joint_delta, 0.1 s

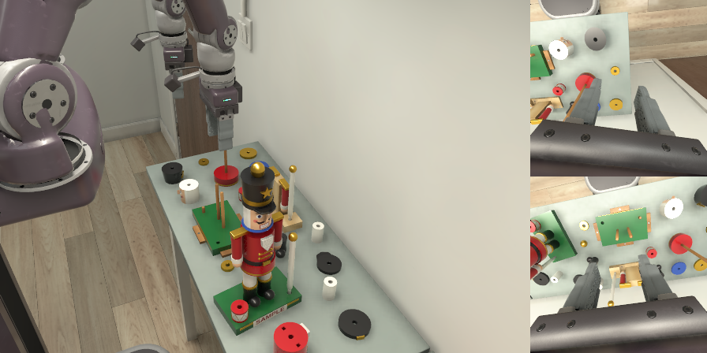R joints -30 30 21 103 1 26 29, 384 -2 272, -1 0 -100, -1 100 0, 54. L joints 21 30 26 107 -2 17 -36, 382 318 242, -1 0 -100, 27 96 0, 48. Torso joints 916. Base. Camera 116 -797 780, 34 73 -59, 91 -42 1

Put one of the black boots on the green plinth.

R548568519457495455453494 L423546507465526483446500 B500500500
